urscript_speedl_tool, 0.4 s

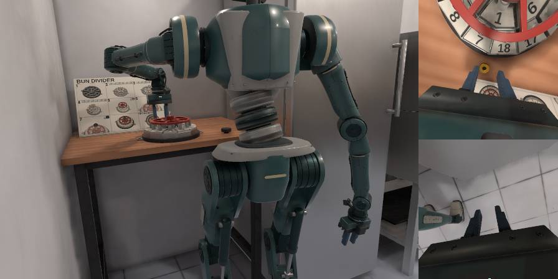R 548 689 1036, -7 97 23, 96 0 27, 30. L -241 192 1341, 2 100 -4, -92 0 -40, 40. Base. Camera 1131, -1 22 98, 100 4 0

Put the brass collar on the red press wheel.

speedl(in_tool([0.000, 0.000, 0.000, 0.00, 0.00, 0.00]), a=5) # right
rq_move(185) # right
speedl(in_tool([-0.021, -0.016, 0.037, 0.00, -0.06, 0.16]), a=5) # left
rq_move(161) # left
set_base([0.000, 0.000, 0.000])
